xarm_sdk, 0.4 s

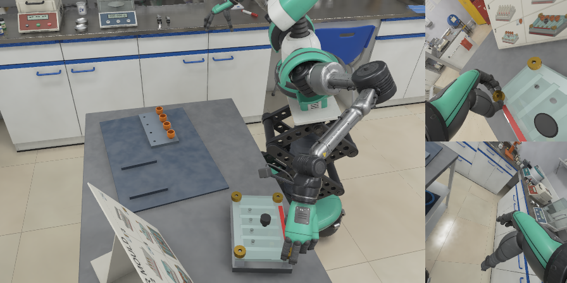R 390 -309 206, 0 0 -100, 100 0 0, 96, tips 15 -12 123, 21 106 124, 4 106 125, -13 107 122, -28 104 102. L 202 804 71, 0 0 -100, -17 -99 0, 19, tips 15 -31 123, 24 -65 125, 6 -65 124, -10 -41 58, -19 -36 58. Base. Camera 398 1368 844, 0 -79 -61, -100 -2 3
right.set_servo_cartesian([390.0, -308.6, 206.5, -180.0, 0.0, 90.0])
right.set_gripper_position(850)
right.move_thumb(15.0, -12.0, 123.1)
right.move_index(21.1, 105.6, 124.2)
right.move_middle(4.0, 106.3, 125.3)
right.move_ring(-12.5, 106.7, 121.6)
right.move_little(-28.1, 104.4, 102.2)
left.set_servo_cartesian([201.8, 804.3, 71.3, -179.8, -0.2, -9.9])
left.set_gripper_position(171)
left.move_thumb(15.4, -30.6, 123.4)
left.move_index(24.4, -64.9, 124.6)
left.move_middle(5.6, -64.8, 124.3)
left.move_ring(-9.6, -41.0, 58.0)
left.move_little(-19.3, -35.5, 58.1)
base.move(0.0, 0.0, 0.0)

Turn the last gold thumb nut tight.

right.set_servo_cartesian([389.8, -308.4, 206.6, -180.0, 0.0, 90.0])
left.set_servo_cartesian([202.0, 803.5, 71.0, -179.8, -0.1, -25.5])
left.set_gripper_position(39)
left.move_thumb(17.6, -56.5, 113.4)
left.move_index(22.1, -52.1, 120.7)
left.move_middle(5.5, -52.8, 119.2)
left.move_ring(-9.8, -41.1, 57.5)
left.move_little(-18.1, -35.8, 58.1)
base.move(-0.2, 0.1, 0.0)
